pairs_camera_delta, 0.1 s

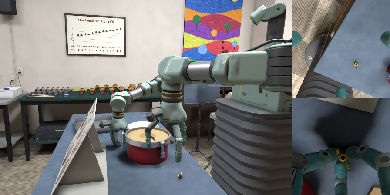R -152 252 1097, -2 98 18, 7 -18 98, 12, tips 0 -13 145, 15 8 147, -11 6 145. L 73 157 638, -2 98 18, -96 -7 27, 119, tips 0 67 147, 59 -34 147, -59 -34 147. Base. Camera 462, 2 -98 -18

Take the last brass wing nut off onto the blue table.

R: position x=+0 y=+0 z=+0 rotation rx=+0.0 ry=-0.1 rz=+0.0 grip=+7 thumb thumb_x=+0 thumb_y=-5 thumb_z=+0 index index_x=+3 index_y=+2 index_z=+0 middle middle_x=-3 middle_y=+3 middle_z=+0 | L: position x=+0 y=+0 z=+0 grip=+1 thumb thumb_x=+0 thumb_y=+0 thumb_z=+0 index index_x=+0 index_y=+0 index_z=+0 middle middle_x=+0 middle_y=+0 middle_z=+0 | base forward=+0 left=+0 turn_left=+0.0
